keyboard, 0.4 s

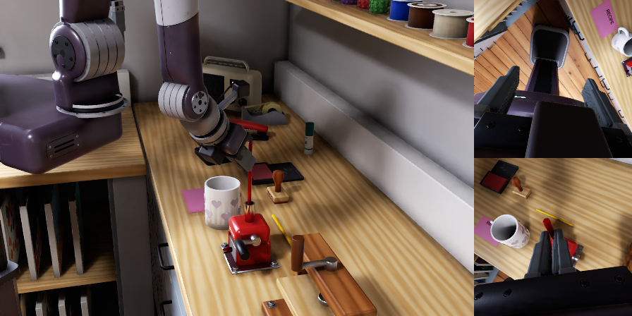R 16 426 1014, 46 71 54, 76 0 -65, 7. L -307 247 1310, 0 100 0, 86 0 -52, 94. Camera 645, 0 38 92, 100 0 0

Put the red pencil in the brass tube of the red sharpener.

R> f7 x7
